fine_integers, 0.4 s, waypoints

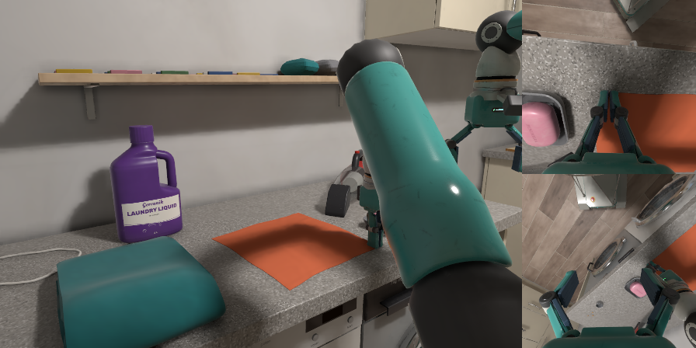R 434 64 212, 0 0 -100, 0 100 0, 96. L 539 235 16, 0 0 -100, -74 67 0, 2. Camera -257 321 356, 95 22 -22, 22 -98 -2
43394,6446,21236,6,-31411,-6,9599,53923,23483,1634,-12707,28715,-17,227

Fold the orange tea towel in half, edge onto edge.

43450,6467,21212,6,-31414,-3,9600,51210,26310,4959,-12657,28309,-1202,420
